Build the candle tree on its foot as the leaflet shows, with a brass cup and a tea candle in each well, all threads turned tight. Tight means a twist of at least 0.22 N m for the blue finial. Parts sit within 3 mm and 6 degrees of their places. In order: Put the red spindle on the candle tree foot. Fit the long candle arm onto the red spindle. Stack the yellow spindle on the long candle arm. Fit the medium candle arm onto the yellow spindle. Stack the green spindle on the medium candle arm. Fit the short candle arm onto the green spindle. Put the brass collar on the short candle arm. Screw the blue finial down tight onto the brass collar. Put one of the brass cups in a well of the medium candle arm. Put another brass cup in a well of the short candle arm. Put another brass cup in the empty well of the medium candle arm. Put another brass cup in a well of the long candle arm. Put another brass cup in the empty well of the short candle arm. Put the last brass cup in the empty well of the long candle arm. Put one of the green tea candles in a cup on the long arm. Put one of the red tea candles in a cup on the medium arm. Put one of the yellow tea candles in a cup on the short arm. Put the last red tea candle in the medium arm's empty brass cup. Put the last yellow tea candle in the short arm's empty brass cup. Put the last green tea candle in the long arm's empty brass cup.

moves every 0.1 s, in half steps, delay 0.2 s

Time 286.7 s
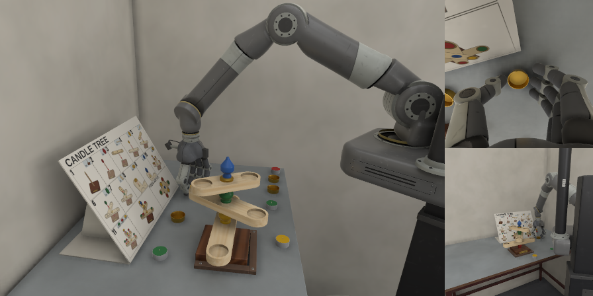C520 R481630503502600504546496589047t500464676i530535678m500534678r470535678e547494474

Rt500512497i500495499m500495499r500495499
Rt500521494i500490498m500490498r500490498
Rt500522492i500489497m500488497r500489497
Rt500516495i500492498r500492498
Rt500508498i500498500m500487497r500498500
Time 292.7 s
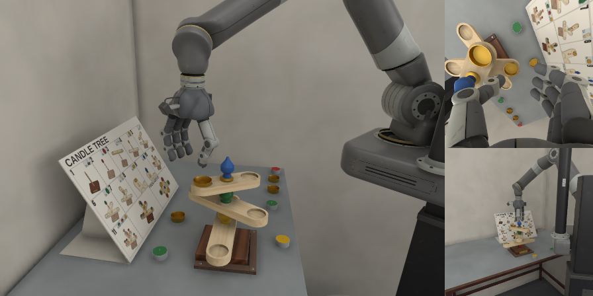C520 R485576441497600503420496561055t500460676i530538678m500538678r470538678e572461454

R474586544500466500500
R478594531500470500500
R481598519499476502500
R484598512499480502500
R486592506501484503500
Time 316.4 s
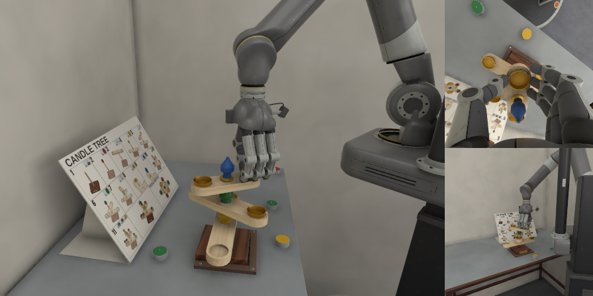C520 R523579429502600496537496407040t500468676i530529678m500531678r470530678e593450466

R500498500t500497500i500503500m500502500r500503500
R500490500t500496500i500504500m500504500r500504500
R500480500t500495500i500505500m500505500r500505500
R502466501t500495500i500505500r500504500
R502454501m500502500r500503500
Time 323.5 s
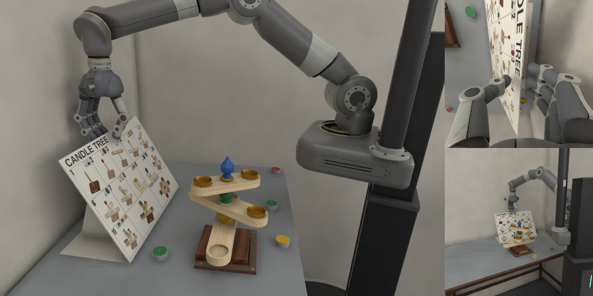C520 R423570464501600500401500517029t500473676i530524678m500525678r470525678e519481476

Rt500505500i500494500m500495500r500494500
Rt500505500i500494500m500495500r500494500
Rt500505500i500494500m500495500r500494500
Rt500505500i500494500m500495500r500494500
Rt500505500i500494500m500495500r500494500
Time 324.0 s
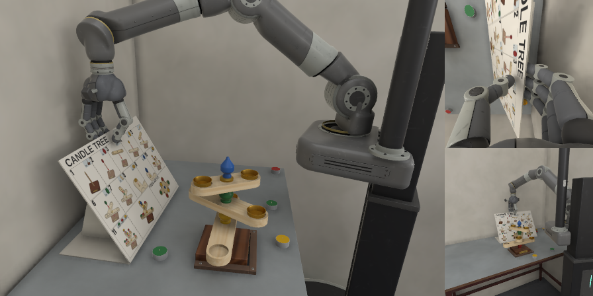C520 R424572464500600500401500517014t500480676i530516678m500517678r470516678e520480476

Rt500505500i500494499m500494500r500500499
Rt500505500i500495499m500494500
Rt500501500i500499500m500494500
Rt500502499i500497499m500499499r500496500
Rt500505497i500495498m500498498r500494499
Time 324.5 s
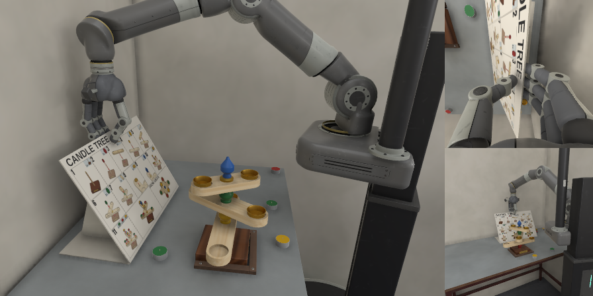C520 R424572464500600500401500517002t500485676i530511679m500511679r470513678e520480476

Rt500508496i500494497m500497497r500493498
R499498497t500507497r500495499
R489498488t500507497
R479498479
R476498476
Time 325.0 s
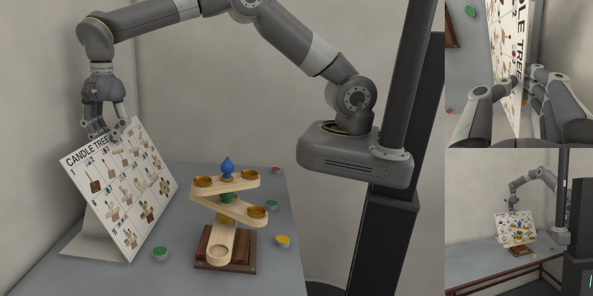C520 R424572464501600500401500517001t500486675i530509678m500510678r470510678e520480476

R479498479i500496499r500495498
R489498488
hold
hold
Rt500505498i500498499m500497499r500495498
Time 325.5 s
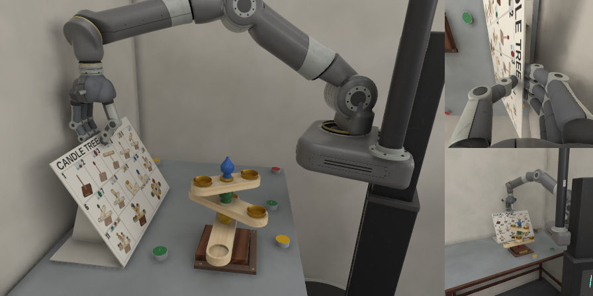C520 R419572459501600500401501516001t500486675i530509678m500510678r470511679e515486472

Rt500502500i500499500m500499500r500498500
Rt500499500i500501500m500501500r500501500
R500496500t500498500i500502500m500502500r500502500
R500490500t500496500i500503500m500503500r500503500
R500480500t500495500i500504500m500504500r500504500
R501470503t500488500i500514500m500512500r500514499
R505462506500498500500t500489500i500514500m500512500r500516498
R505458510500496500500r500512498
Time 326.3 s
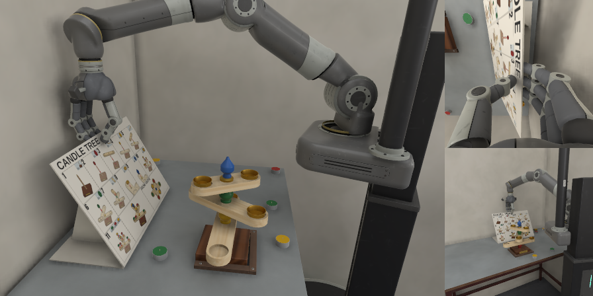C520 R419569459500600500401500517008t500483676i530512679m500514678r470515679e516485472

R507456513500494500500t500498500i500503500m500502500r500502500
R506452514500492500500t500492500i500508499m500508500r500505500
R507450519500492500500t500487500i500513500m500513500r500509501
R511450524500492500500i500512500
R514452529500490500500r500506500
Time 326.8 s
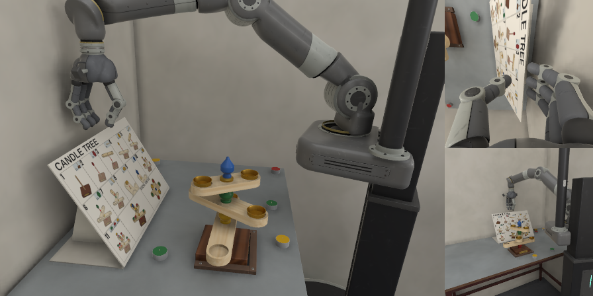C520 R420557461500600500401500512031t500472676i530526678m500526678r470529678e519481473

R518456537503486499500
R523464549503484499500
R529482563500482500500
R535498576500478500500
R537516583502476501500
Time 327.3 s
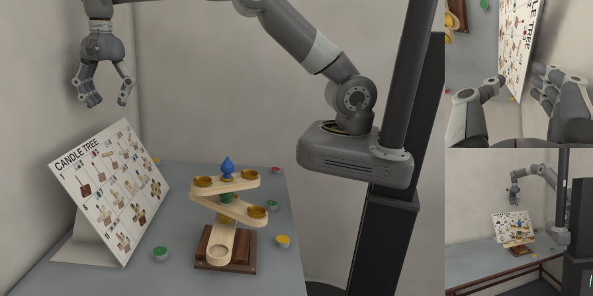C520 R425545471499600501400499500055t500460676i530537678m500538678r470538678e524475477

R539532585502476501500
R539542585503476499500
R538546587502478501500
R535550584500476500500e525490548
R532550585500472500500
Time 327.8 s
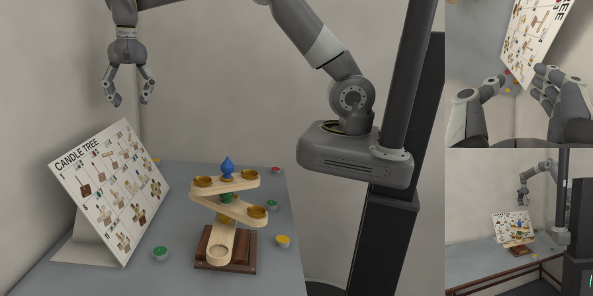C520 R435551494498600502402499478055t500460676i530538678m500538678r470538678e533467488

R522554584502468501500
R511558581501466503500
R502564576501466503500
R496570574501468503500
R489578568501468503500
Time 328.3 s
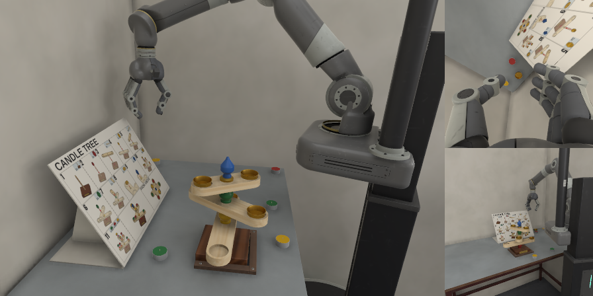C520 R442566517497600502413498451055t500460676i530538678m500538678r470538678e537467500

R482582559501468503500
R474586549501468503500
R471590541501470503500
R467592534503470503500
R463590526501470504500
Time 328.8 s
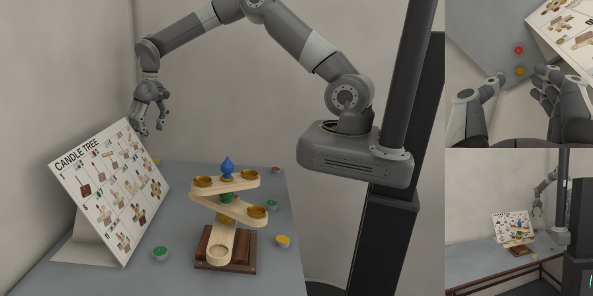C520 R438588534495600501433497426055t500460676i530538678m500538678r470538678e530480513

R463584518501474504500
R466578517501478503500
R469568511501480503500
R474560509501484503500
R484548505501490503500
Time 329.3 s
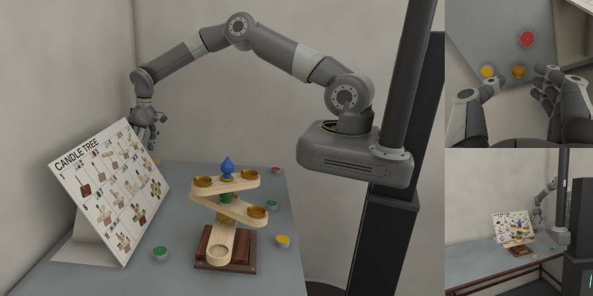C520 R429612542494600500454497411055t500460676i530538678m500538678r470538678e520501520

R491536501501494503500
R496518501
hold
hold
R500500500
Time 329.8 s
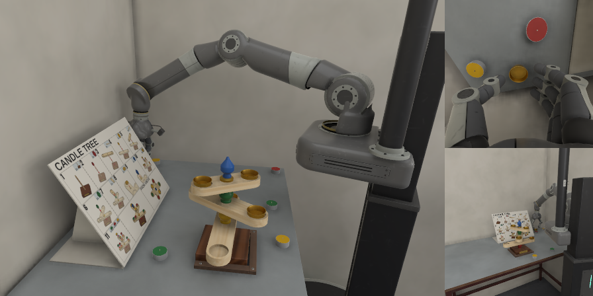C520 R425624543493600499463497407055t500460676i530538678m500538678r470538678e516513521

R500504500
R501516498
R501528498t500504500i500495500m500495500r500496500
R501532498t500505500r500495500
R500526500i500494500m500495500r500495500
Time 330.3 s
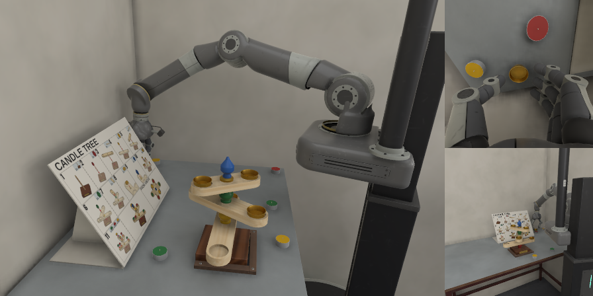C520 R424625543492600500463497407055t500460676i530538678m500538678r470538678e516513521

R500512500t500505500i500496500m500495500r500495500
Rt500503500m500498500r500499500
Rt500514496i500492498m500492498r500493498
R502502501t500525492i500486497m500487497r500487497
Ri500487496m500486496
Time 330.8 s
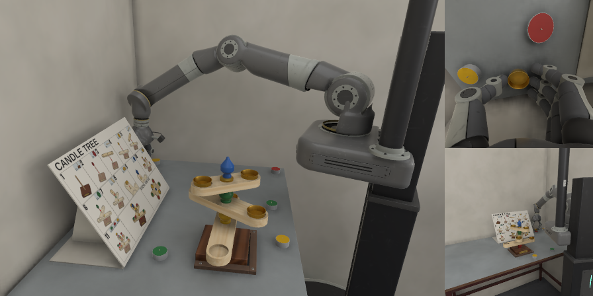C520 R424630543492600500463497407043t500465676i530531678m500531678r470532678e515516521

Rt500514496i500493499m500487497r500493499
Rt500505500i500501501m500487498r500500501
Rt500498501i500506502m500489498r500505502
R500498500t500497501i500507502m500491499r500507502
R500482500t500498500
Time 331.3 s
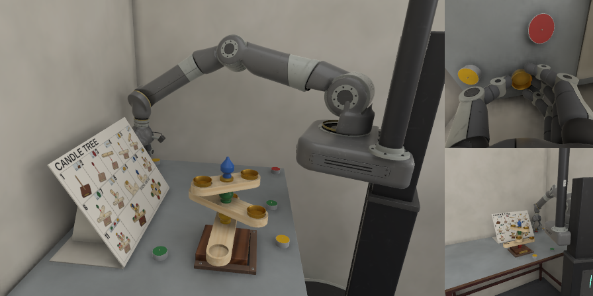C520 R425630543492600500463497407037t500474674i530519676m500535679r470520676e515516521

R504460499t500499500m500494499r500504501
R517444493500502500500i500502500
R532440485500506500500m500496499
R552436474500510500500t500501500r500501500
R569436465498512499500
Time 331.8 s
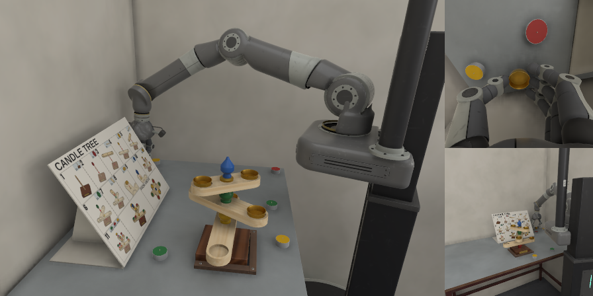C520 R426623542492600500462497407039t500468676i530526678m500531679r470527678e517509521

R576438457498514499500t500501500m500497499
R577442453499516497500t500501500
R576446444499516497500i500501501
R572448436499516497500
R565454426499516497500
